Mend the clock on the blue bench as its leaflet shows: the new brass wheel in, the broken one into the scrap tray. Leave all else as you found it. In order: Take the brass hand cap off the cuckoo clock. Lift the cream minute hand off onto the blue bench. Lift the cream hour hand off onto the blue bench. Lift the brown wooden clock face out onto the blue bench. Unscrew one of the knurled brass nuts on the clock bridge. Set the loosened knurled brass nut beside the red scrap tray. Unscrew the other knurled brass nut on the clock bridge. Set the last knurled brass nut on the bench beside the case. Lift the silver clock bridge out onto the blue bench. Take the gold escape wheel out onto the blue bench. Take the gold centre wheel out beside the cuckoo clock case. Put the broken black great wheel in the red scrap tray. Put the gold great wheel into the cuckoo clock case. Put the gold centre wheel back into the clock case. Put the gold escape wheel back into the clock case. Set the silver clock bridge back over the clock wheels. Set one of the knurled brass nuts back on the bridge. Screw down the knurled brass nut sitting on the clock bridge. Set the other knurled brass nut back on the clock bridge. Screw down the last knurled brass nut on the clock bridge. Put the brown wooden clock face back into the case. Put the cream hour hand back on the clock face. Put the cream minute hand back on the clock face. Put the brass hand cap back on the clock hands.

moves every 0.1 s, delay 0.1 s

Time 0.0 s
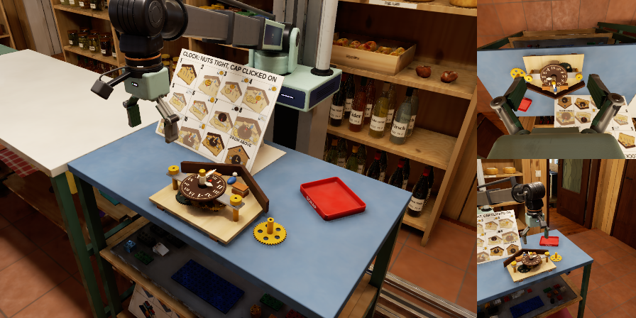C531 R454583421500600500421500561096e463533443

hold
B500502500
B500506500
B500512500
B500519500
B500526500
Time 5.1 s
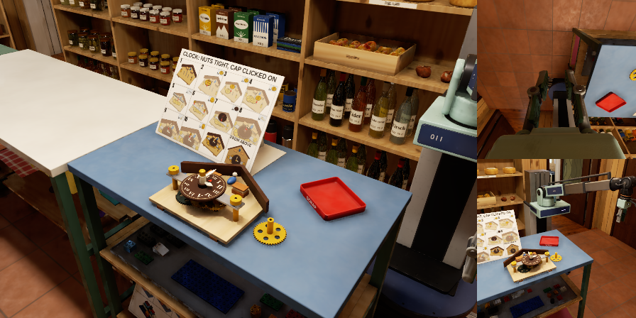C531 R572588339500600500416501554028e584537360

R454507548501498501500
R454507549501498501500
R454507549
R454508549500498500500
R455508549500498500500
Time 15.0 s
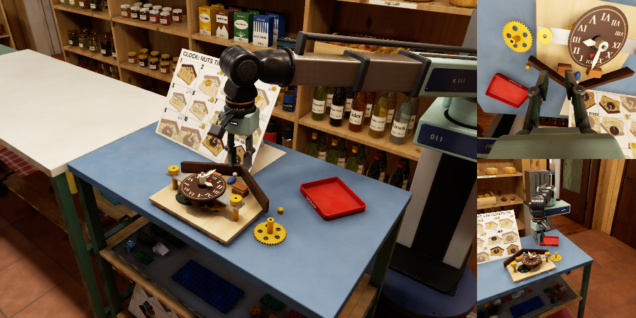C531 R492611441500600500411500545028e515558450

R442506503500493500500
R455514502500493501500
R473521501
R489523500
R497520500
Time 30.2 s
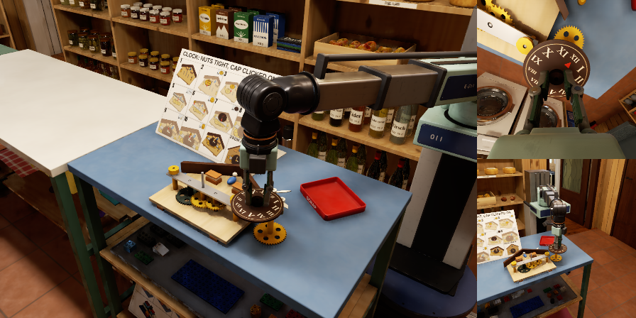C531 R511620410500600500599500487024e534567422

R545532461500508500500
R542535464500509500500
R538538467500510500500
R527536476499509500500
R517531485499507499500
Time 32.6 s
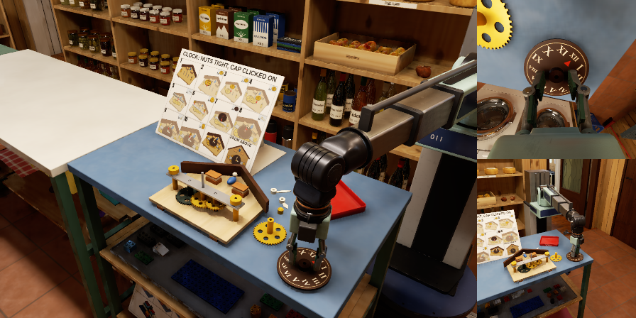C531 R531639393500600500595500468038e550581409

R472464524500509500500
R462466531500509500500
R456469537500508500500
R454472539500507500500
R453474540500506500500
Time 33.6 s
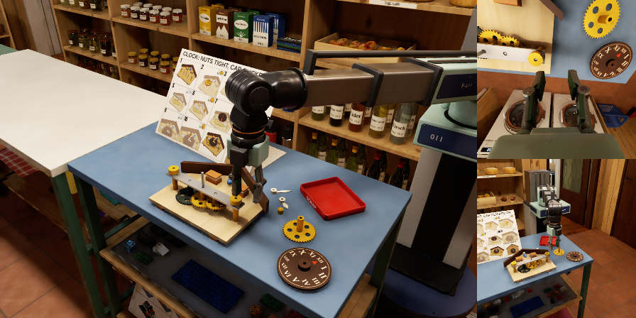C531 R497616421500600500587500450038e517562434

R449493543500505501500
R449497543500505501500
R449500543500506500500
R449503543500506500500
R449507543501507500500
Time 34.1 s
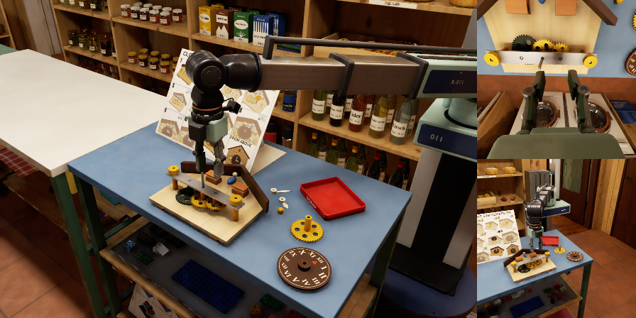C531 R476613439500600499582499443038e497560450

R450511542501508501500
R452516540500511501500
R460521534500511500500
R475526522500508500500
R488527511
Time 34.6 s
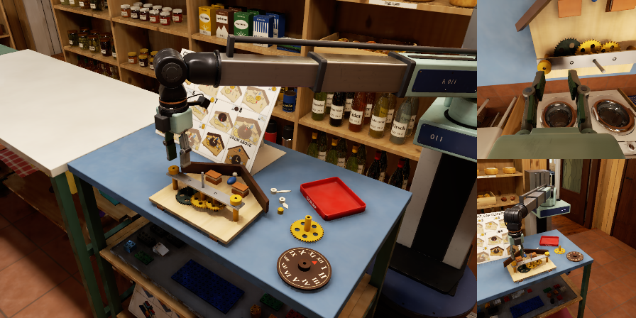C531 R457619456500600500574500433038e480566463

R497523503
R499517501
R500509500
hold
hold
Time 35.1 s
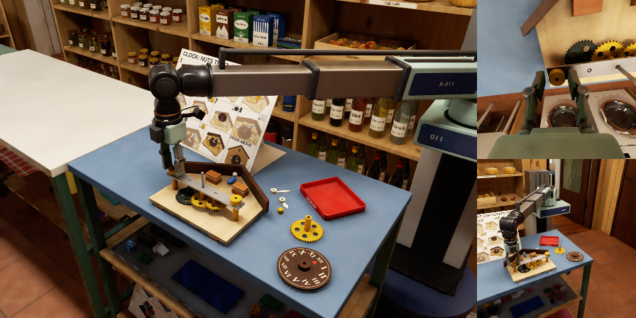C531 R455627457500600500572500431038e479572464

hold
R500500500500500500482
hold
hold
hold
R500500500500499500500
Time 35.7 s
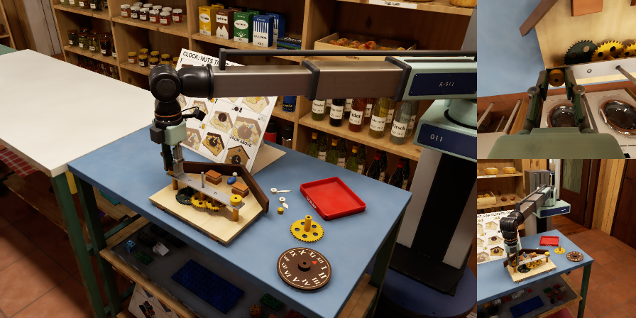C531 R455627457500600500572500431027e479572464

R500500500500481500500
R500500500500458500491
R499500500500440500500
R499500500500431500500
R499500500500428500500
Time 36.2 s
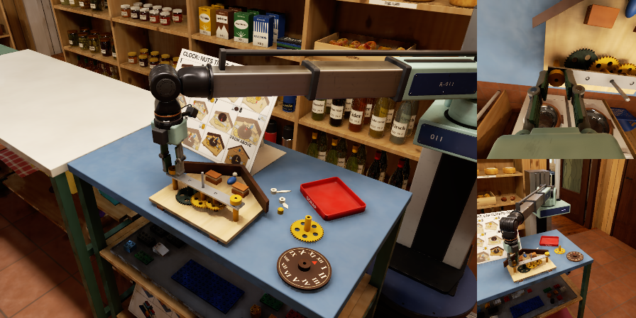C531 R455627457500600500596500472027e479572464

R500500500500427500500
R500500500500427500500
R500500500500427501500
R500500500500427501500
R500500500500427500500
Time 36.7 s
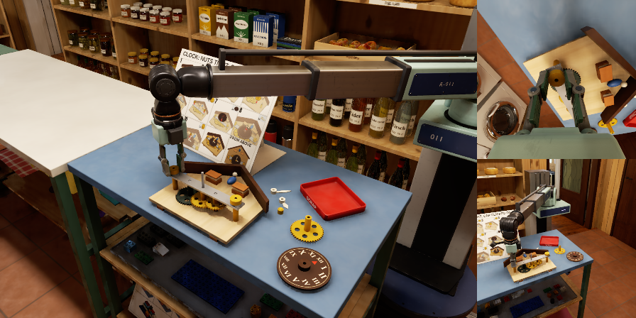C531 R455627457500600500572500569027e479572463

R500500500500427500500
R500500500500427500500
R500500500500427500500
R500500500500427500500
R500500500500427500500
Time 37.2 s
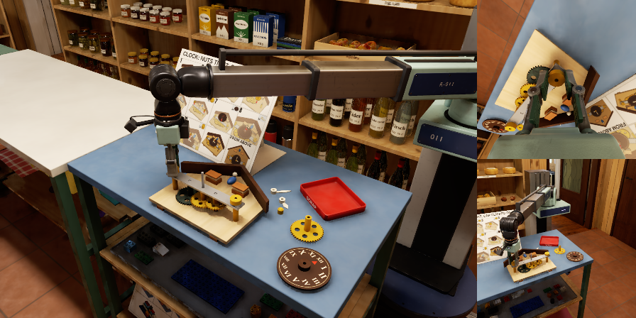C531 R455627457500600500475500597027e479572463

R500500500500427500500
R500500500500427500500
R500500500500427500500
R500500500500427500500
R500500500500427500500
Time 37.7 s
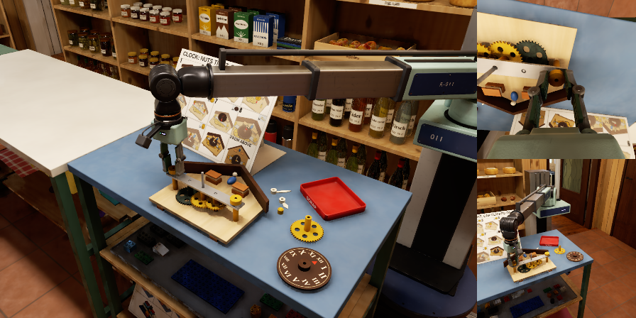C531 R455627457500600500403500526027e479572463

R500500500500427500500
R499500500500427500500
R499500500500427500500
R499500500500427500500
R500500500500427500500
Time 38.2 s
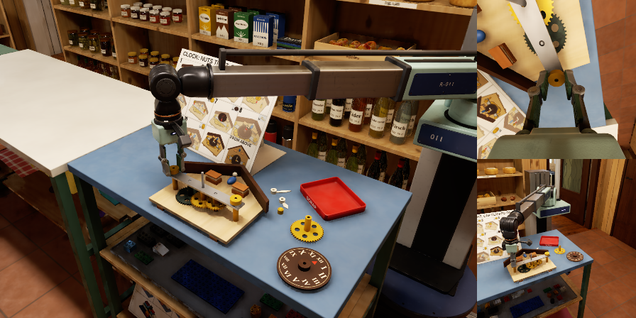C531 R455627457500600500423500436027e479572463

R500500500500429500500
R500500500500446500500
R499500500500469500500
R499500500500487500500
hold
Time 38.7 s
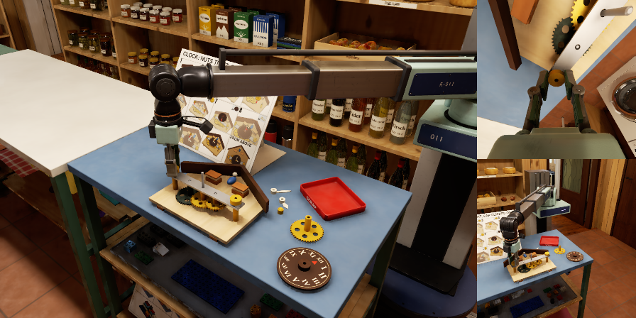C531 R455627457500600500500500400027e479572463

hold
hold
R500500500500505500510
R500500500500513500508
R500500500500533500500
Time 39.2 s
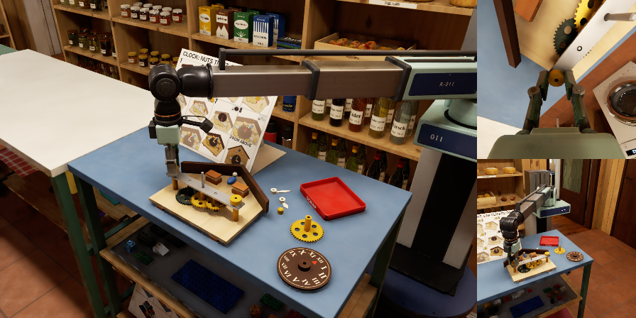C531 R455627457500600500500500400034e479572464

R500500500500553500500
R500500500500567500500
R500500500500573500500
R500500500500575500500
R500500500500576500500
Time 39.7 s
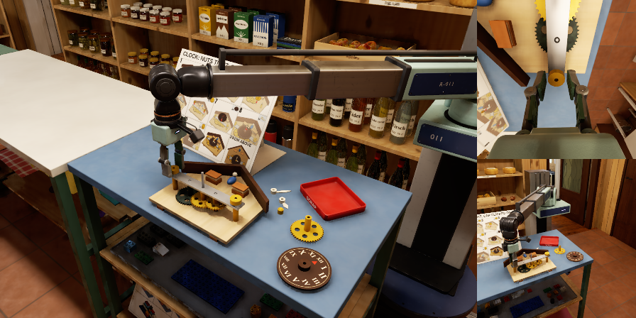C531 R455627457500600500435500424035e479572464

R500500500500577500500
R500500500500577500500
R500500500500576500500
R500500500500576500500
R500500500500576500500
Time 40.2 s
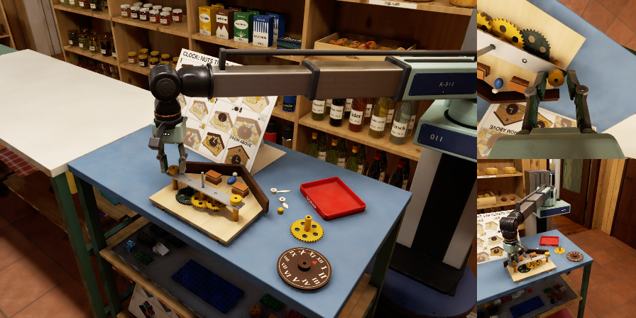C531 R455627457500600500406500534035e479572463

R500500500500576500500
R500500500500576500500
R500500500499576500500
R500500500499577500500
R500500500500577500500
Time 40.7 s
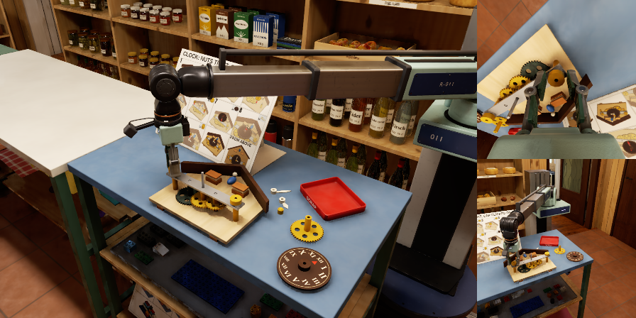C531 R455627457500600500477500597035e479572463

R500500500500576500500
R500500500500576500500
R500500500500576500500
R500500500499576500500
R500500500499576500500
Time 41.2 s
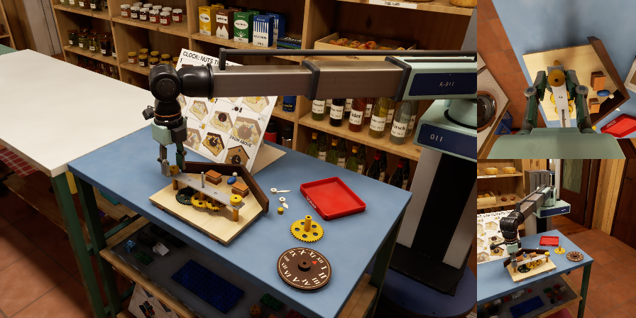C531 R455627457500600500577500564035e479572463

R500500500500577500500
R500500500500577500500
R500500500500576500500
R500500500500576500500
R500500500500572500486
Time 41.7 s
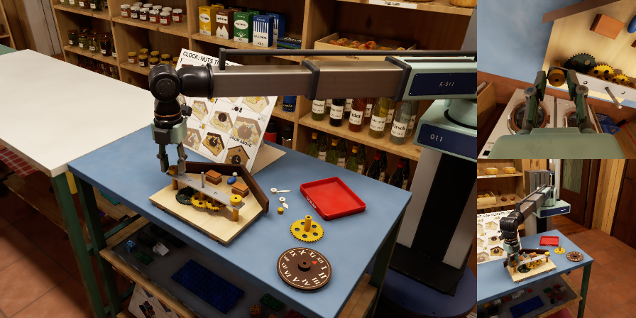C531 R455627457500600500587500450035e479572463

R500500500500552500500
R500500500500528500500
hold
R500500500500503500500
hold
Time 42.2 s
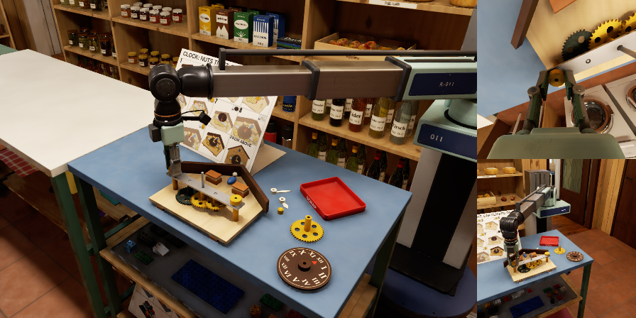C531 R455627457500600500546500411027e479572463

R500500500500500500491
hold
hold
R500500500500475500500
R500500500500450500500
